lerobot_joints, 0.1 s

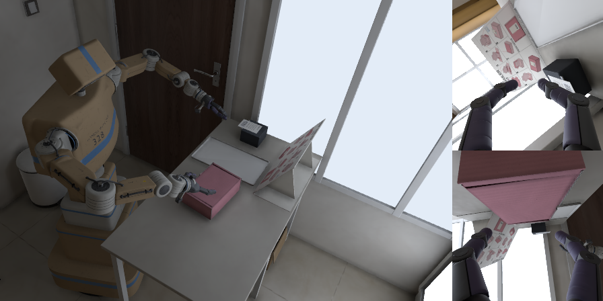R joints 97 39 -103 86 -27 15 2, 561 -111 152, 37 72 -59, -84 53 12, 99, tips 0 -64 147, 0 52 147. L joints 75 72 -89 97 -4 -1 54, 591 366 165, 85 -41 -32, -5 55 -83, 29, tips 0 23 146, 0 -23 147. Torso joints 421. Base. Camera 691 -1168 1297, -3 75 -66, 99 13 10
{"right_j1.pos": 97.2, "right_j2.pos": 38.7, "right_j3.pos": -102.9, "right_j4.pos": 85.6, "right_j5.pos": -26.8, "right_j6.pos": 15.3, "right_j7.pos": 2.1, "right_grip.pos": 78, "right_thumb_x.pos": 0.0, "right_thumb_y.pos": -63.9, "right_thumb_z.pos": 146.5, "right_index_x.pos": 0.0, "right_index_y.pos": 51.6, "right_index_z.pos": 146.9, "left_j1.pos": 75.2, "left_j2.pos": 71.8, "left_j3.pos": -88.6, "left_j4.pos": 96.6, "left_j5.pos": -4.4, "left_j6.pos": -0.7, "left_j7.pos": 54.0, "left_grip.pos": 23, "left_thumb_x.pos": 0.0, "left_thumb_y.pos": 23.4, "left_thumb_z.pos": 145.9, "left_index_x.pos": 0.0, "left_index_y.pos": -22.7, "left_index_z.pos": 146.6, "t1.pos": 420.9, "forward.pos": 0.0, "left.pos": 0.0, "turn_left.pos": 0.0}

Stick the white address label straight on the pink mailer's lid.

{"right_j1.pos": 99.4, "right_j2.pos": 36.5, "right_j3.pos": -103.7, "right_j4.pos": 85.2, "right_j5.pos": -30.2, "right_j6.pos": 10.3, "right_j7.pos": 4.5, "right_grip.pos": 76, "right_thumb_x.pos": 0.0, "right_thumb_y.pos": -63.9, "right_thumb_z.pos": 146.5, "right_index_x.pos": 0.0, "right_index_y.pos": 47.6, "right_index_z.pos": 146.9, "left_j1.pos": 64.8, "left_j2.pos": 68.8, "left_j3.pos": -86.3, "left_j4.pos": 89.0, "left_j5.pos": 12.8, "left_j6.pos": -0.9, "left_j7.pos": 65.0, "left_grip.pos": 24, "left_thumb_x.pos": 0.0, "left_thumb_y.pos": 23.5, "left_thumb_z.pos": 146.0, "left_index_x.pos": 0.0, "left_index_y.pos": -23.2, "left_index_z.pos": 146.4, "t1.pos": 420.9, "forward.pos": 0.0, "left.pos": 0.0, "turn_left.pos": 0.0}
